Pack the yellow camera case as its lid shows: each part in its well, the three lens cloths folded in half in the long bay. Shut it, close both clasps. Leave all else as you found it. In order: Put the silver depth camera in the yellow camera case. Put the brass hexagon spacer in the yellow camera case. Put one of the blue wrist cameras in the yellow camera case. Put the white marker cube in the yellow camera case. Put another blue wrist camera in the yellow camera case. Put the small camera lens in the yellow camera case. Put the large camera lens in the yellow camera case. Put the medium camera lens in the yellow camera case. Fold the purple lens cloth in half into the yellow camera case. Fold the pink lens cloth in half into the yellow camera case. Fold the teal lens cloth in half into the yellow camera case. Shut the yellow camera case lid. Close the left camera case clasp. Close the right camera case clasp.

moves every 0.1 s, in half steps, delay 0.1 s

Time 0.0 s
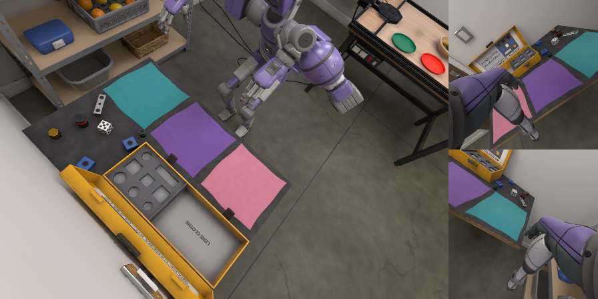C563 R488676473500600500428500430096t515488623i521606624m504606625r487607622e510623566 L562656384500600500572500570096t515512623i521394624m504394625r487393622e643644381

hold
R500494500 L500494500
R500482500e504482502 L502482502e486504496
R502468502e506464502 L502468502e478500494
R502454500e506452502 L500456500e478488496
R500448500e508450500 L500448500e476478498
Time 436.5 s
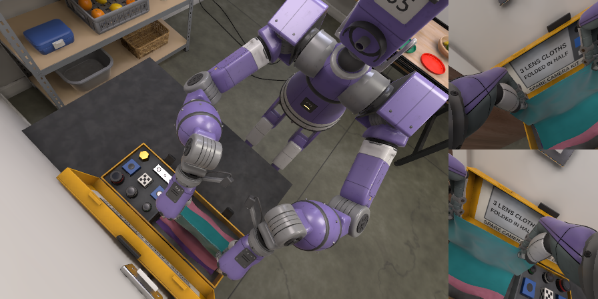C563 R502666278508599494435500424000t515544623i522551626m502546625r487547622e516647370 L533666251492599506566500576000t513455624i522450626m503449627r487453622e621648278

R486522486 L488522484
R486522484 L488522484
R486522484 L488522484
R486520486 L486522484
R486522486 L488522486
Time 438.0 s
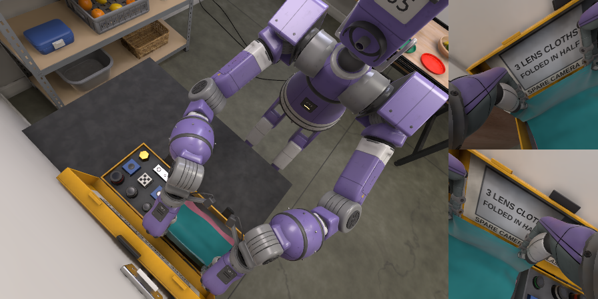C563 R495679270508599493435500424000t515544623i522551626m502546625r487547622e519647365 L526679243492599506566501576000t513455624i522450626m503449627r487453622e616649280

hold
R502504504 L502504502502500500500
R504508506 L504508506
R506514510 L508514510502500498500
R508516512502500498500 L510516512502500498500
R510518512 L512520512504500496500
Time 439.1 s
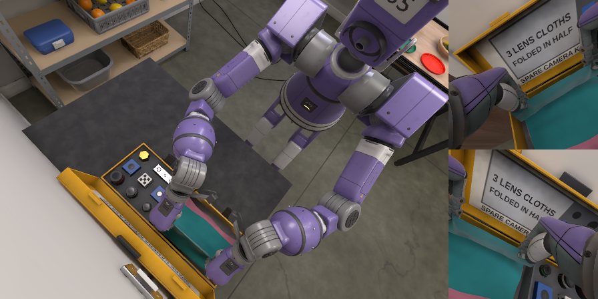C563 R499687276511599497435505425000t515544623i522551626m502546625r487547622e520653369 L531687249495599511565495575000t513455624i522450626m503449627r487453622e621654282

R510522512 L512520514504500496500
R510522512504498498500 L512522514504500496500
R510520512504498496500 L512520514504500498500
R512522514504500496500 L514522514504500498500
R512522514 L514522512504500496500
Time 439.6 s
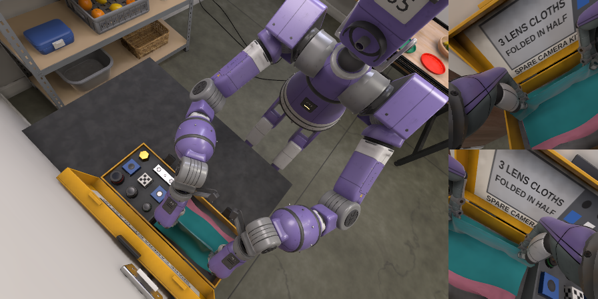C563 R502693279514599500435509424000t515544623i522551626m502547625r487547622e521656372 L534693253498599514565491575000t513455624i522450626m503449627r487453622e623657283

R510520512504500498500 L512520512
R510522512 L512522514502500498500
R510522512504500496500 L512522514504500498500
R510522514 L512522512504500496500
R510520512502500498500 L512522512
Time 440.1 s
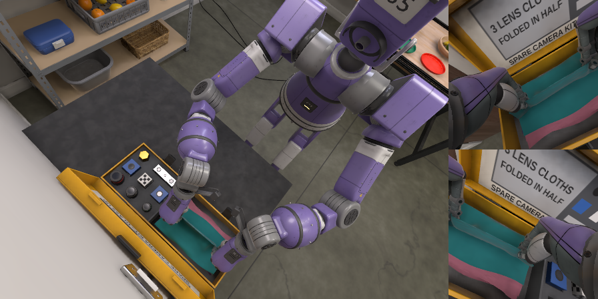C563 R505698283516599503435513425000t515544623i522551626m502547625r487547622e522659374 L538698257500599517565487575000t513455624i522450626m503449627r487453622e626660285

R510522512504500498500 L512522514502500498500
R510518512 L510518512504500498500
R508516510502500498500 L508516508
R504512506 L506510506502500498500m502514492e506498498
R502506502502500498500
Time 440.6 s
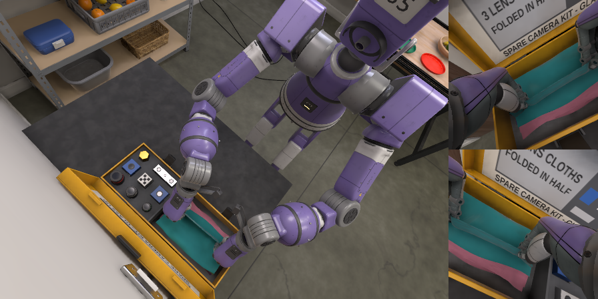C563 R508703285518598505435515425000t515544623i522551626m502547625r487547622e523661376 L540703260502598519565484575000t512455624i522450626m503449627r487453622e628662286

hold
hold
hold
Ri497479490m503492495 L500500500t507470484r500499500
Rt503520490i498488495m502496496r500504500 Lt505479490i498513494m502508495r500496500
Rt501502498i499499498m500507499r500507500 Lt504498498i499498500m501497498r500490500
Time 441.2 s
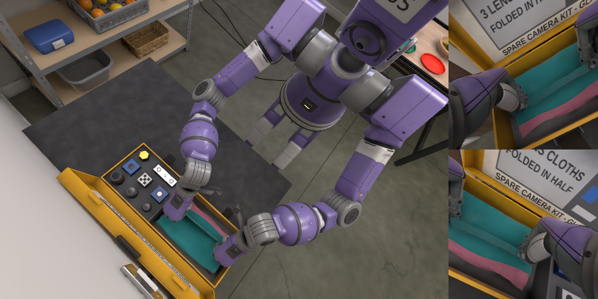C563 R508703285518598505435516425000t516544623i522552626m506549626r487548622e523661376 L540703260502598519565484575000t513455624i523450626m503448627r487452622e628661286

Rt499490501i500508500m499511500r500511500 Lt503511501i499494499m501489500r500487500
Rt499487501i499510499m500513500 Lt502514501i497489500m501490499
Rt500487502i499509499m500511501r500508500 Lt503514501i498489499m501493498r500493500
Rt500494501i499504500m499504500 Lt501507500i499493500m501499498r500497500
Rt500499500 Lt500501500i500498500m500501499
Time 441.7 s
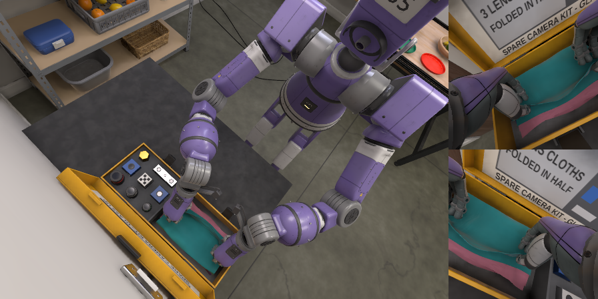C563 R508703285518598505436516425017t515531624i521563625m504563625r487561622e523661376 L540703260502598519565484575017t515469624i520438625m504438625r487438622e628661286

R500498500t500501500i500498500m500498500 Lt500498500i501500500m500499500r500501500
R500496500 L500496500t500492499i500503500m500501500r500504500
R500492500 L500492500t501488497i500505498m500502499
R500486500e490494502 L500486500t501487496i500506498m500503499
R500482500e490492502 L500482500t499505502i500499501m500500501r500497500
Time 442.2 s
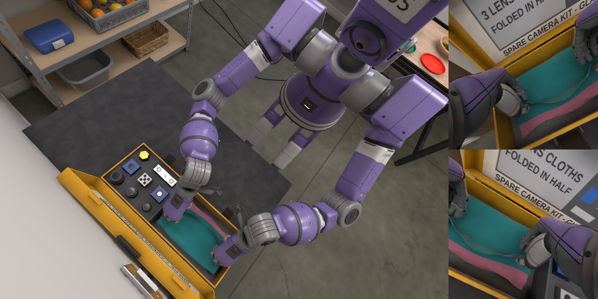C563 R508701285518598505435516425014t515532624i521561625m504561625r487561622e522660376 L540702260502598519565484575002t516458622i521442624m504440624r487442622e628661285

R500478500 L500478500t499509503m500499501
R500472500 L500472500t499510503i500497502
R500470502 L500470500i500499500
R500464500 L500464500t500501500
R500460500 L500458500
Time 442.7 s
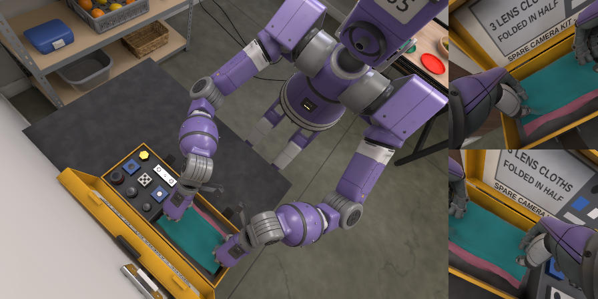C563 R508694286518598505435516425014t515532624i521561625m504561625r487561622e520658375 L540694260502598519565484575014t515468625i521439625m504439625r487438622e627659283

R500456500 L500458500
R498458500 L500460500
R498466500 L500464500
R500480500 L498480500
hold
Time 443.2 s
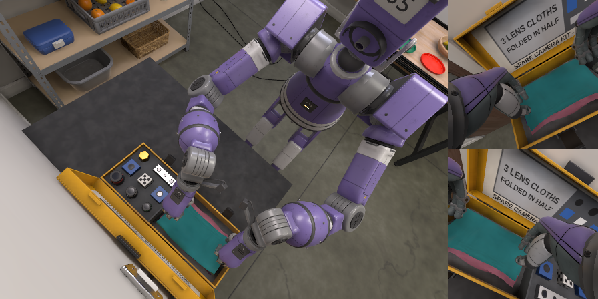C563 R508684286518598505435516425014t515532624i521561625m504561625r487561622e519654374 L540684260502598519565484575013t515467625i521439625m504439625r487438622e626656281

L500500500
hold
R500498500498500500500
R500494500496500502500 L504498504496500502500
R498488500494500506500 L508494510492502504500
R498478500492500510500 L512492518488502508500
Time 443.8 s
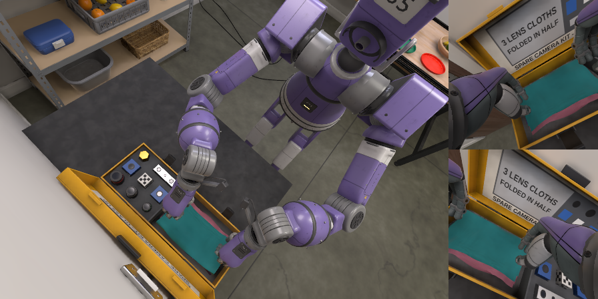C563 R507683285516599503435513425014t515532624i521561625m504561625r487561622e518655375 L541684261501599517565487575013t515467625i521439625m504439625r487438622e627657281

R496468498488500514500 L516490520486502512500
R494464498486500516500 L520488522484504512500
R494464500486500516500 L522486524482504512500t500503500i500498500m500498500r500498500
R494462500486500516500 L520486528482504514500t500508500i500492500m500492500r500492500
R494462498486500516500 L520488528482504514500t500513500i500487500m500487500r501491500
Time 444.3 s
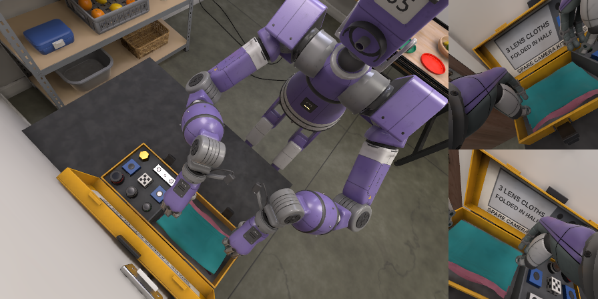C563 R505674285503600491435495424014t515532624i521561625m504561625r487561622e517655378 L545680266490599501568506573019t515470625i521436625m504436625r487436622e638661283

R494462498484500518500e490496514 L522488526480504514500t500517500i500483500m500483500r501487500e542508502
R496464500484500518500e490496516 L520488524482504514500t500518500i500482500m500484500r500484500e542506502
R496462500484500518500 L522488526482506512500t500514500i500486500m500486500
R494464498486502516500 L520488526482504512500m500492500r500489499
R494466496486500516500 L518494526482504514500
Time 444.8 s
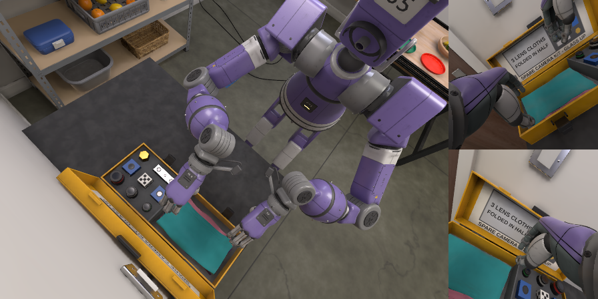C563 R503664284487596477437474427014t515532624i521561625m504561625r487561622e515654382 L550677273477596484569527567064t515492625i521413625m504414625r488416622e648664285

R492466494484500516500 L516502524482504516500
R486466492484500516500 L514510522484504516500r500499500
R482466486484502516500 L512518520484504516500
R478468480484502516500 L508524520484504516500
R476470476484500516500 L508526520486504518500
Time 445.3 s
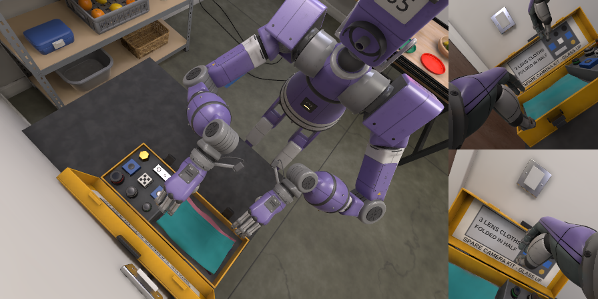C563 R499654280473589463442454433014t515532624i521561625m504561625r487561622e514654382 L553679278463588471565547559066t515494625i521412625m504413625r488412621e659669291

R472468476484500516500 L510526520486504518500
R472468476484502516500 L510526520484504518500
R474470476484502516500 L508526520484504518500
R474470476484502516500 L508526520484504518500
R472470474484500516500e498492492 L508526520484504518500e528512536
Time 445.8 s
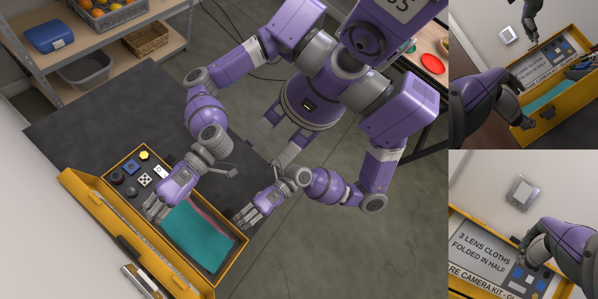C563 R491645273460578451449437441014t515532624i521561625m504561625r487561622e515654380 L555686283448575461558566548066t515493625i521412625m504413625r488412621e669673301

R472472474484500516500 L508526518486504516500
R470482472484502516500 L508526518484504518500
R472494470484502514500 L508526520484504518500
R472506470484500514500 L508526518486504516500
R474514472486500512500 L506522516486504514500
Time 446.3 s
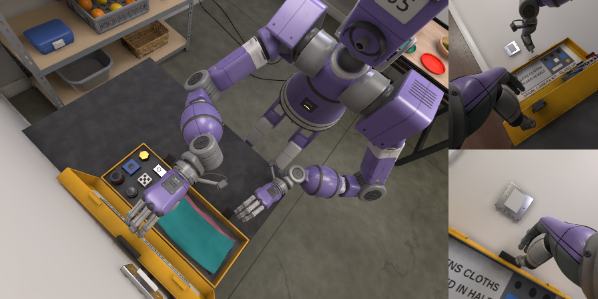C563 R483641265450564441458423452014t515532624i521561625m504561625r487562622e517654377 L557692288435560453548580536066t515493625i521412625m504413625r488412621e675677311

R478518478488500510500 L504518514488502512500
R486514484492500508500 L504512510492502510500
R494508490
hold
hold
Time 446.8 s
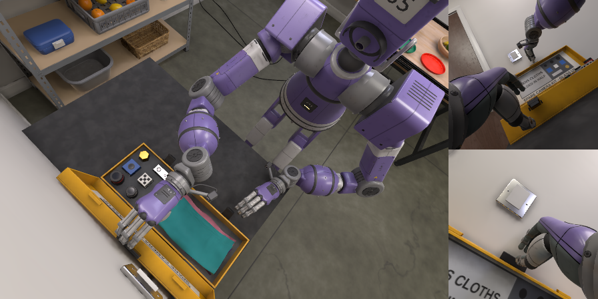C563 R480644261446557438463418457014t515532624i521561625m504561625r487561622e520656374 L557695290431553451543585530066t515493625i521412625m504413625r488412621e675678314

L500500500
hold
R498504500
R494508498
R494510496
R496510496
R498510496
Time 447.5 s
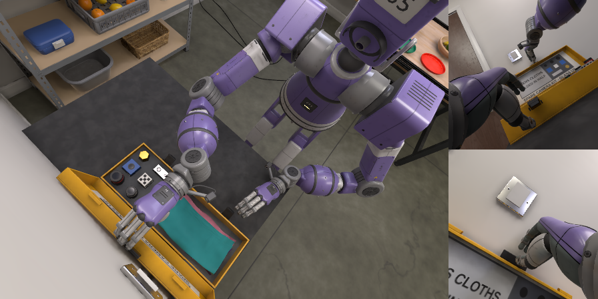C563 R479645260446557438463418457014t515532624i521561625m504561625r487561622e520657374 L557695290431553451543585530066t515494625i521412625m504413625r488412621e675678314

R498508498
R500504500
R500504500
R500506500
hold
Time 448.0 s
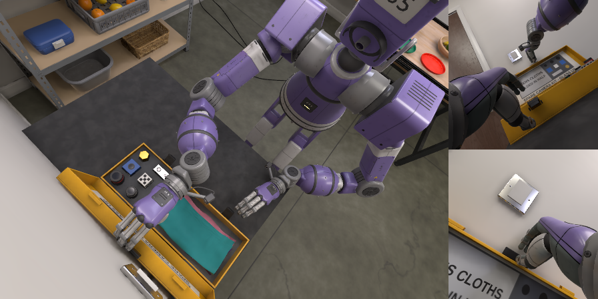C563 R478647260446557438463418457013t515534624i521561625m504561625r487561622e521657374 L557695290431553451543585530066t515494625i521412625m504413625r488412621e675678314

R500506500
R500506500t500497501
R500506500500500498500
R500500500500500500500t500495501
Rt500494501
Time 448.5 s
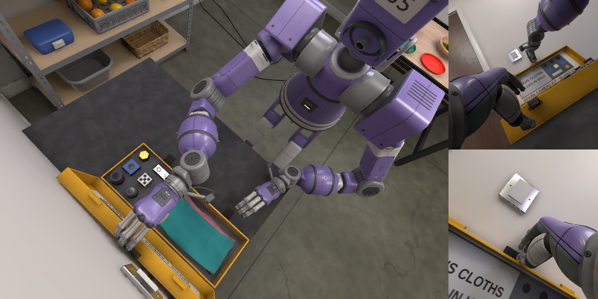C563 R479647260447557438462418457010t515536624i521561625m504561625r487561622e521658374 L557695290431553451543585530066t515494625i521412625m504413625r488412621e675678314

Rt499493502
Rt499493502
hold
Rt499493501
R500502500500500498500t499492501
R500502502504500494500
R502502504506500492500
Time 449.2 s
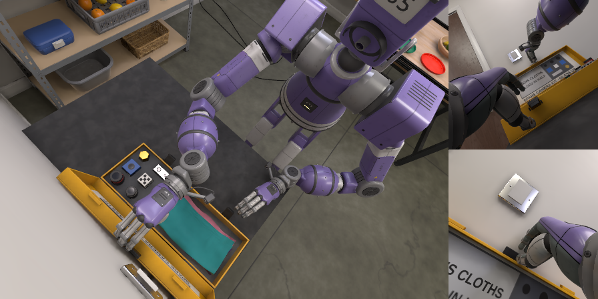C563 R479647260447558438461419456012t515534624i521561625m504561625r487561622e521657374 L557695290431553451543585530066t515493625i521412625m504413625r488412621e675678314

R504500506508498490500t499491502
R506500508510498488500
R506500508512498486500t500491502
R506500508514496486500
R508502508514496486500t500491501
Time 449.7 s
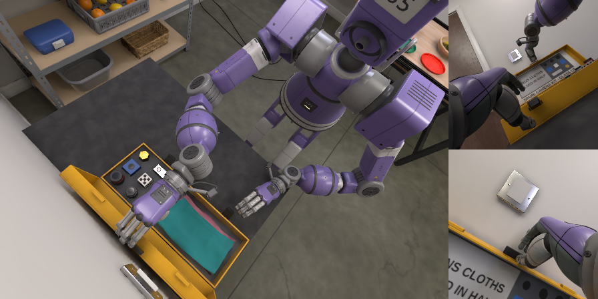C563 R480646262455569443454427449013t515533624i521561625m504561625r487561622e517653375 L557695290431553451543585530066t515493625i521412625m504413625r488412621e675678314

R508502510516498484500
R508502510518498482500
R508500510518496480500t500490502
R508500510520496478500
R508500510520498478500t500490502
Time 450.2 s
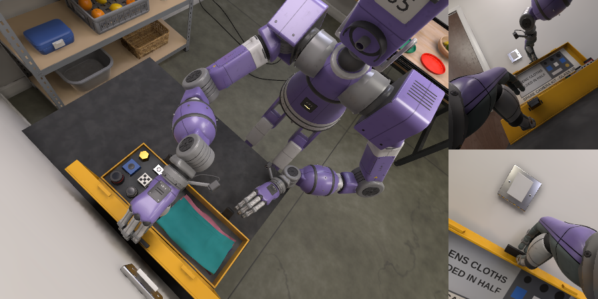C563 R483646265469583453445444438013t515533624i521561625m504561625r487561622e513647374 L557695290431553451543585530066t515494625i521412625m504413625r488412621e675678314

R510502512518498480500t500490502
R510504512514496482500
R510504512512496484500
R510504512510498488500e492486504
R512506514508500492500
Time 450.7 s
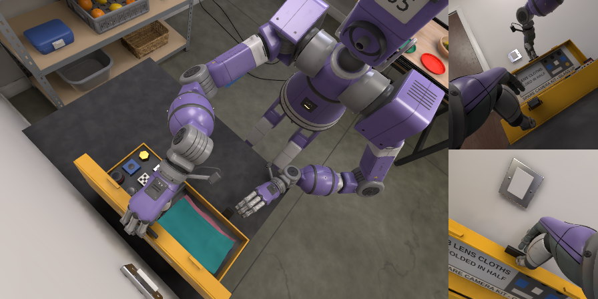C563 R486646269483591463440460431017t515530625i521561625m504561625r487561622e511642373 L557695290431553451543585530066t515494625i521412625m504413625r488412621e675678314

R514506516506500494500t501494501
R514508514t500496501
R510506510t501498500
R504506506
Rt501499500
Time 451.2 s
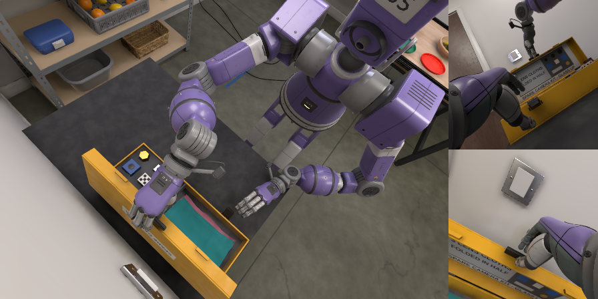C563 R488646272485593465439464430018t515528625i521561625m504561625r487561622e510642375 L557695290431553451543585530066t515494625i521412625m504413625r488412621e675677314

R500504500t501500500
Rt500501500
R502504502
R508504508t500501500
R512504514498500502500
R516506520496500504500t500500501
R522506524494500504500t500501501
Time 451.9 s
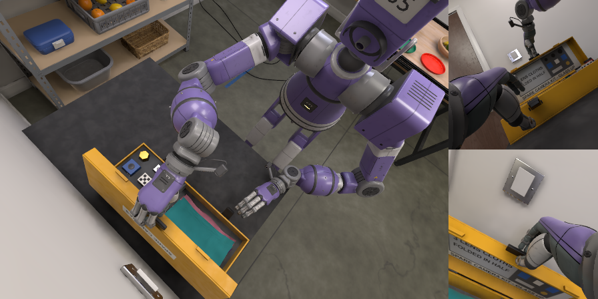C563 R490647274484592464439462430015t515531624i521561625m504561625r487562622e510644378 L557695290431553451543585530066t515493625i521412625m504413625r488412621e675677314

R524508528494500504500
R528512532492498506500
R530514534492498506500t500500499
R530518534492500506500t500500499
R528520534490500508500
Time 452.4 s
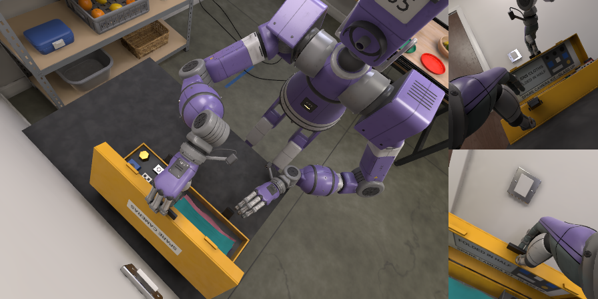C563 R497649282480588458442455432014t515532625i521561625m504561625r487562622e511652388 L557695290431553451543585530066t515494625i521412625m504413625r488412621e675677314

R530522534488500508500e508528550
R528524534486500510500t500501500e510528552
R528526532486498510500
R528530530486498510500
R526530530486500512500
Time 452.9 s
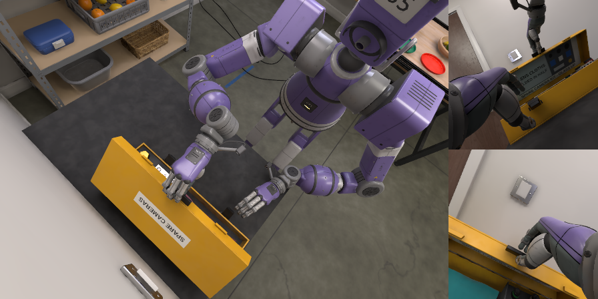C563 R505655291473581448447442438015t515531625i521561625m504561625r487561622e515660401 L557695290431553451543585530066t515493625i521412625m504413625r488412621e675677314

R526534528486500514500
R526536528488502514500t500502499
R524538526488504514500
R522538524488504516500
R520540522490504516500e538528532
